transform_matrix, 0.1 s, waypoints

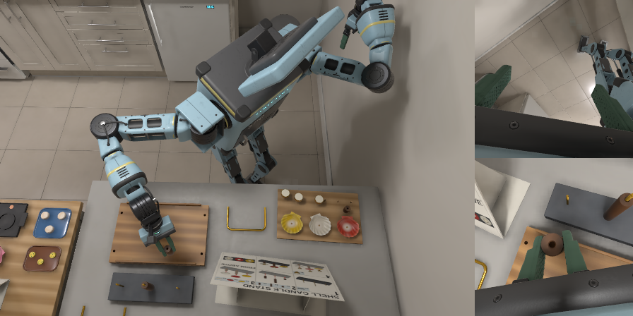R 232 -614 189, 56 -15 -82, -26 -97 0, 24. L 130 477 374, -1 0 -100, 0 -100 0, 110. Base. Camera 591 -582 1378, -34 30 -89, 69 73 -2
right matrix: 0.791 -0.257 0.556 0.232 -0.211 -0.966 -0.147 -0.614 0.575 -0.001 -0.818 0.189; gripper: 0.024
left matrix: 1.000 -0.002 -0.012 0.130 -0.002 -1.000 -0.004 0.477 -0.012 0.004 -1.000 0.374; gripper: 0.110
base: 0.000 0.000 0.000

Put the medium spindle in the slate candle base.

right matrix: 0.790 -0.261 0.555 0.189 -0.213 -0.965 -0.151 -0.711 0.575 0.001 -0.818 0.182; gripper: 0.019
left matrix: 1.000 0.000 0.000 0.130 0.000 -1.000 0.001 0.477 0.000 -0.001 -1.000 0.375
base: 0.000 0.000 -0.001
